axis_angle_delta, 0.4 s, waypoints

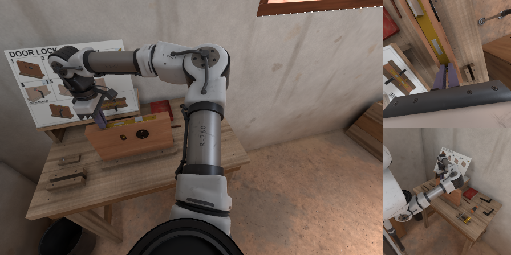R 696 270 216, 0 0 -100, -100 1 0, 7. Base. Camera 250 -7 639, 68 -6 -73, -9 -100 0

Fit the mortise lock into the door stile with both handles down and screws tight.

position: -0.1 0.0 0.1; rotation: -0.20 0.26 -0.94 0.1; gripper: 2.2
base: 0.0 0.0 0.0
